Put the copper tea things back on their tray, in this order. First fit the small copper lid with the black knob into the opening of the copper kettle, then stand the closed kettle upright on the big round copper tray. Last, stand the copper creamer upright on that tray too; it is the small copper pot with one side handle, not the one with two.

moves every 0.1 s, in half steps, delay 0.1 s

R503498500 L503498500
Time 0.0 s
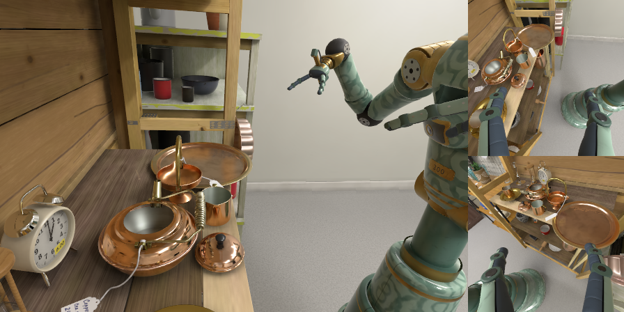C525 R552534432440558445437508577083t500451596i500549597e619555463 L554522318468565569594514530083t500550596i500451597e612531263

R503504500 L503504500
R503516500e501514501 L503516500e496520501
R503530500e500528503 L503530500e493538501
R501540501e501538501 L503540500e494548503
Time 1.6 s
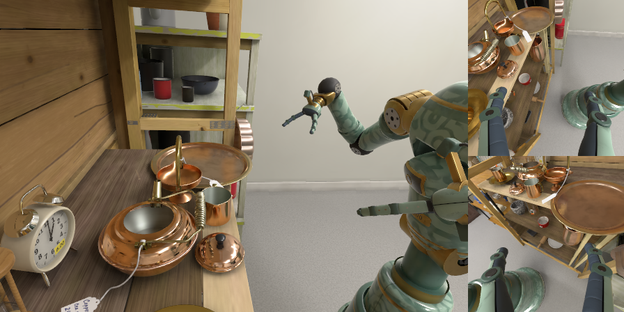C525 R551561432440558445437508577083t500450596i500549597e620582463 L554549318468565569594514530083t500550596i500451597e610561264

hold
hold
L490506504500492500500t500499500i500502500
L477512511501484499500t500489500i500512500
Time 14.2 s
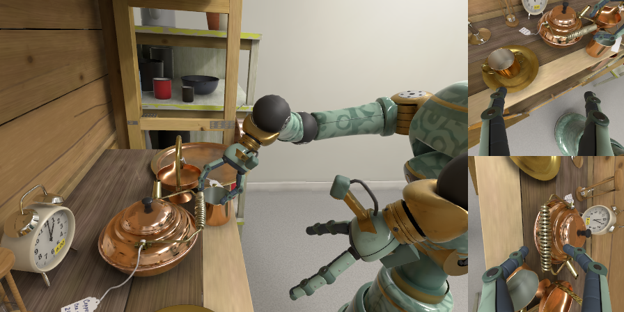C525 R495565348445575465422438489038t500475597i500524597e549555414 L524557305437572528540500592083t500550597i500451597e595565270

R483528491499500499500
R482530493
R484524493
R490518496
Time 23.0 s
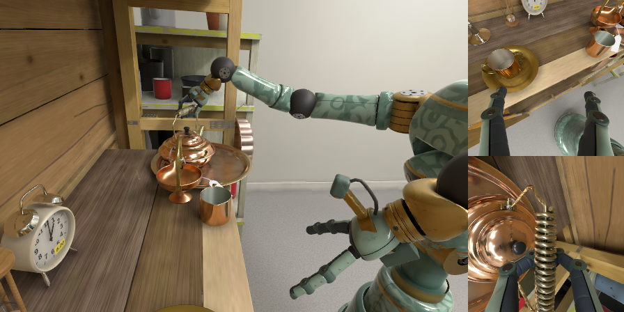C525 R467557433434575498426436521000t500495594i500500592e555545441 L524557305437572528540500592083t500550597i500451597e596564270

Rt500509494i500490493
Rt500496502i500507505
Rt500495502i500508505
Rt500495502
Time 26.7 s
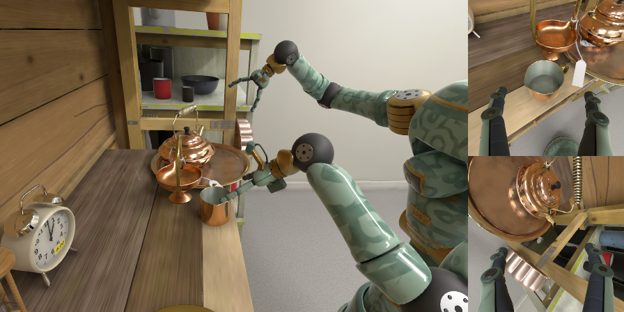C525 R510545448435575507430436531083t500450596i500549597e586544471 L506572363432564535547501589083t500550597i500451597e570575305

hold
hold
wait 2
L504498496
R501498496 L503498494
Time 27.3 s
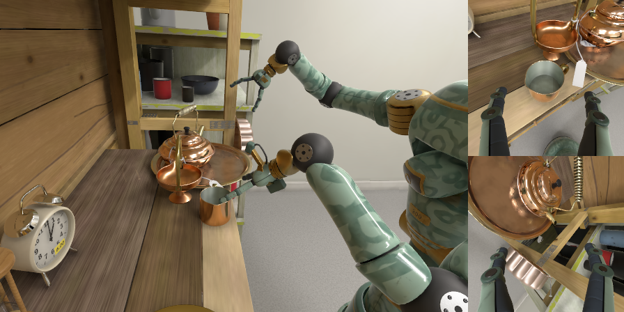C525 R511545448435575507430436531083t500450596i500549597e587544472 L506572362432564535547501589083t500550597i500451597e570575305

L503498494
hold
hold
L494512503e501508513
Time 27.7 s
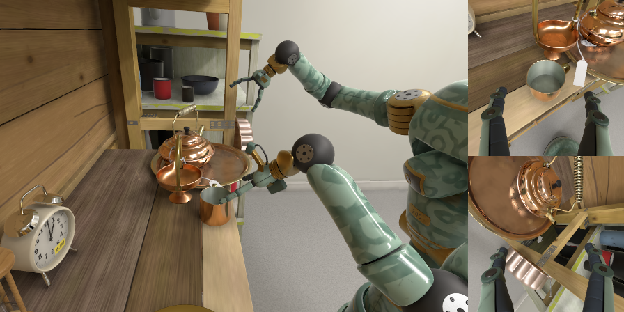C525 R511545448435575507429436531083t500450596i500549597e587544472 L506572362432564535546501589083t500550597i500451597e570575304

L486526508
L482532513501500499500
L479532513
L476530513
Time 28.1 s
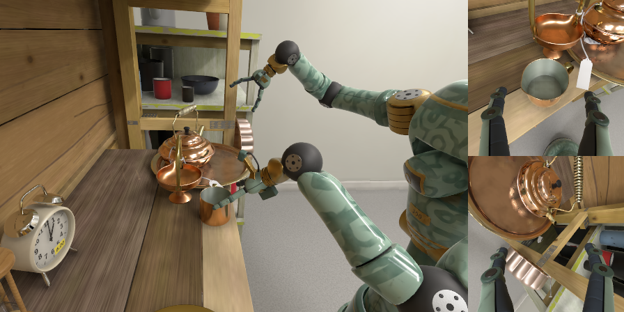C525 R511545448435575507430436531083t500450596i500549597e587544472 L502577364432564536547500588083t500550597i500451597e571577307

L476530513
L482524510
L487516507
L494508503
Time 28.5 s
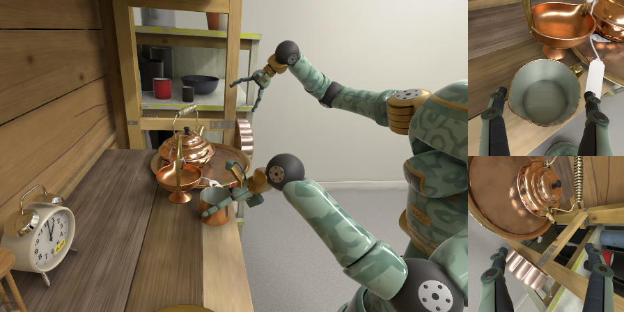C525 R511545448435575507429436531083t500450596i500549597e587544472 L497584367432564536547500588083t500550597i500451597e570577311

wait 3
Lt500495500i500505500
hold
hold
Lt500497499i500503499
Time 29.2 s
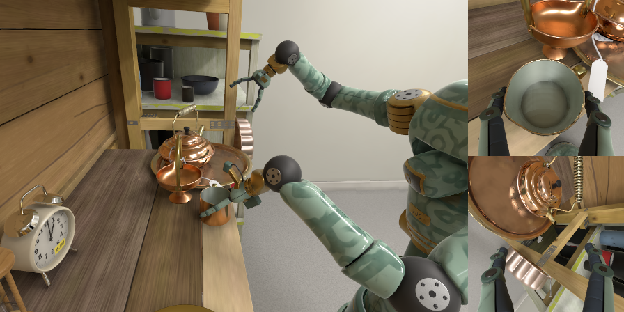C525 R511545448435575507430436531083t500450596i500549597e587544472 L496584367432564536547500588081t500546597i500455597e570577312

Lt500497500i500504500
Lt500496500i500504500
Lt500496500i500505500
hold
Lt500497500i500504500
Lt500498500i500504500
Lt500497500i500505500
Lt500499500i500501500
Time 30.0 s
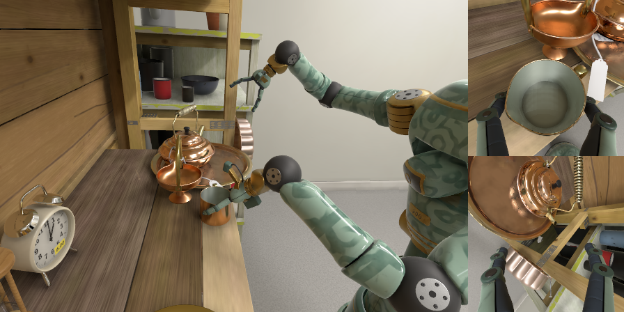C525 R511545448435575507430436531083t500450596i500549597e587544472 L496584367432564536547500588065t500539597i500463597e570577312

Lt500496501i500507501
Lt500491501i500515500
Lt500488501i500520500
Li500519499
L504488499t500487500i500519499
L506468500
L516454507
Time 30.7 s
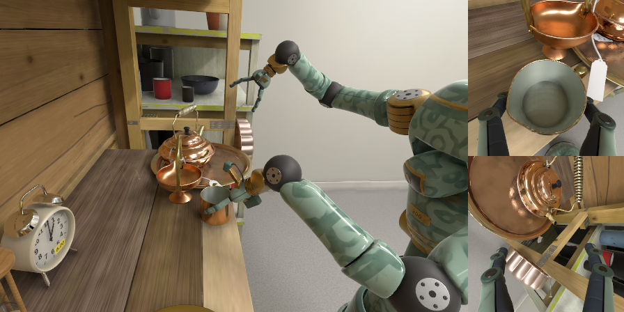C525 R511545448435575507429436531083t500450596i500549597e587544472 L496584367432564536547500588062t500538597i500465597e569577312

L532452521
L539462526
L535476521
L524486513
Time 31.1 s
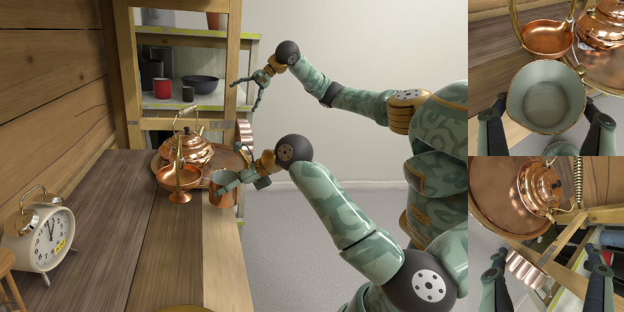C525 R511545448435575507430436531083t500450596i500549597e587544472 L501575371432564536547500589062t500537597i500465597e568575313

hold
hold
hold
L500498523500506500500e494500523
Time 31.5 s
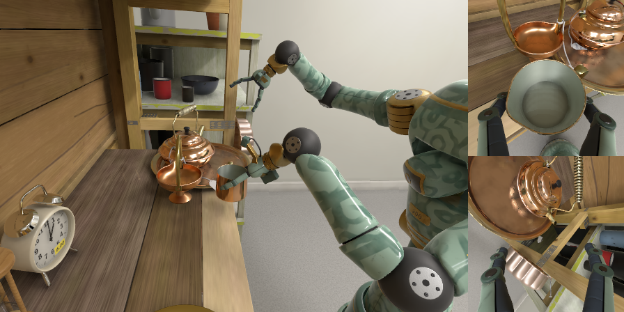C525 R511545448435575507429436531083t500450596i500549597e587544472 L504573373432564536547500588062t500537597i500465597e568575313

L498498549500512500500
L497498576500518500500
L495498595501522501500
L494498602501524501500
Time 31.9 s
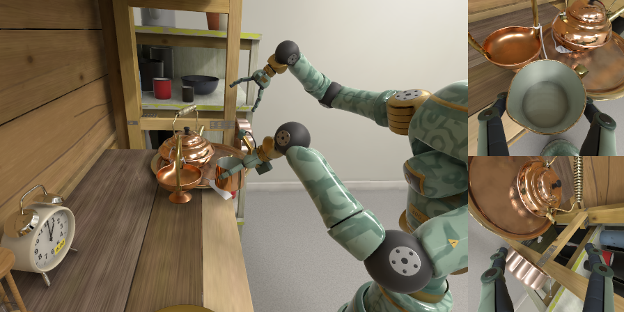C525 R511545448435575507430436531083t500450596i500549597e587544472 L503573386437565543556500583062t500537597i500465597e565573321

L494500605500524500500
L495510603500524500500e485452571
L498522595501522501500e490452564
L500530565501516501500e500470551
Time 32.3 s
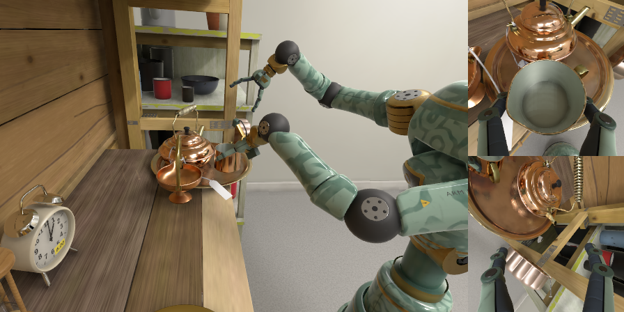C525 R511545448435575507430436531083t500450596i500549597e587544472 L501575410445564554570500572062t500537597i500465597e562565336

L501536535499510501500e504484535
L503532514e506496520
L503524503e504504510
L503514497
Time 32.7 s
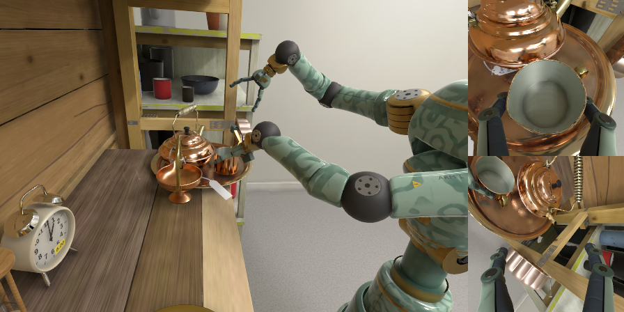C525 R511545448435575507430436531083t500450596i500549597e587544472 L501583418448564557574501567062t500537597i500465597e562561344

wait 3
Lt500493500i500510500
Lt500501500i500500501
Lt500502500i500498500
Lt500504500i500496500
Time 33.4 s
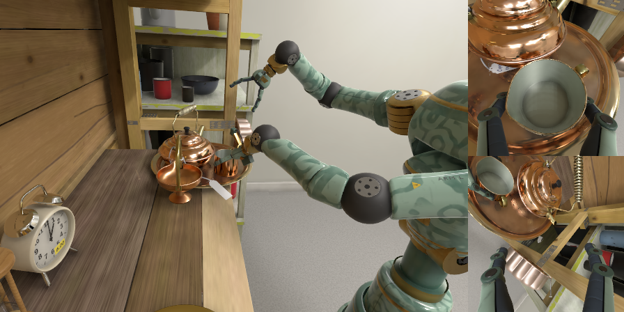C525 R511545448435575507430436531083t500450596i500549597e587544472 L500584418448564557574500567064t500539597i500463597e562562344

Lt500508500i500490500
Lt500510500i500488500
hold
hold
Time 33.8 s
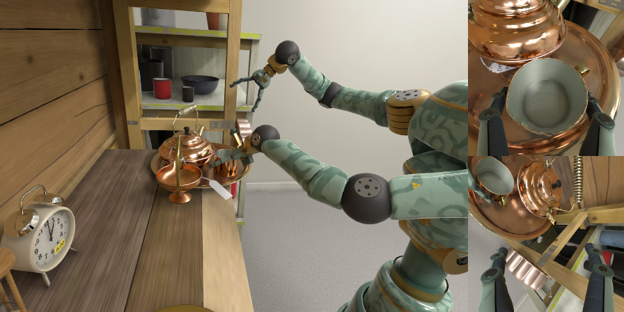C525 R511545448435575507430436531083t500450596i500549597e587544472 L500584418448564557574501567083t500548597i500452597e562562344

hold
hold
L510490493
L520476480
L530466468
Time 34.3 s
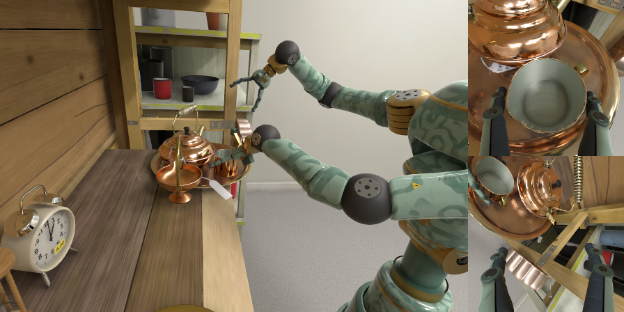C525 R511545448435575507430436531083t500450596i500549597e587544472 L501584417448564557574501567083t500550597i500450597e562562343

L536462462
L544460456
L555458451
L564458445
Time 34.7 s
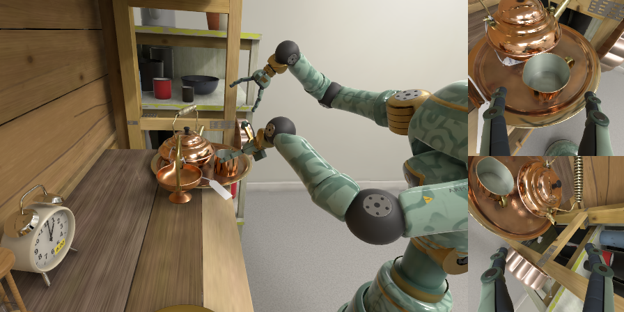C525 R511545448435575507430436531083t500450596i500549597e587544472 L508576410448564557574501567083t500550597i500450597e561564332

L565460444
L557466452
L543476466
L526484480
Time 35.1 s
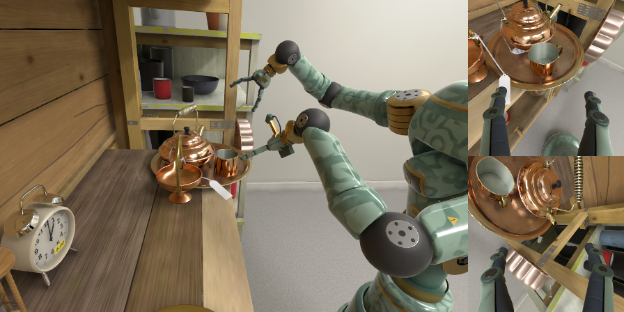C525 R511545448435575507430436531083t500450596i500549597e587544472 L521568398448564556574500567083t500550597i500450597e561564319

hold
hold
hold
hold
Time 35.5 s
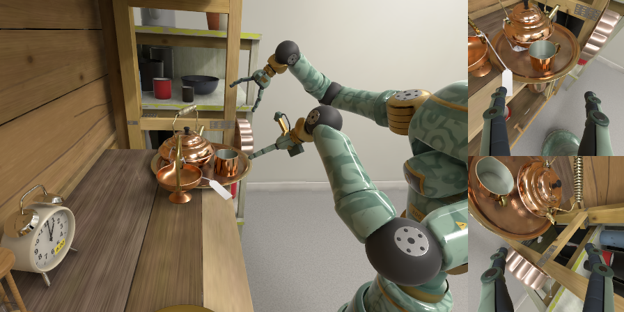C525 R511545448435575507429436531083t500450596i500549597e587544472 L524566396448564556574500567083t500550597i500450597e562564316

L503498497
hold
hold
hold
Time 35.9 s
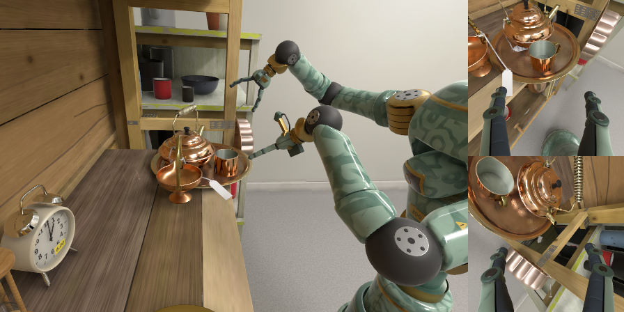C525 R511545448435575507430436531083t500450596i500549597e587544472 L524566396448564557574500567083t500550597i500450597e562564316

hold
hold
hold
hold
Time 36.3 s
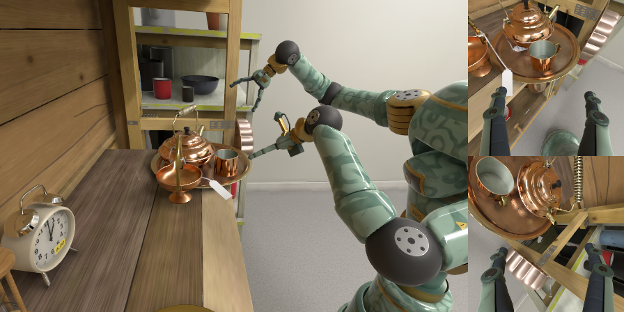C525 R511545448435575507430436531083t500450596i500549597e587544472 L524566396448564557574500567083t500550597i500450597e562564316

done
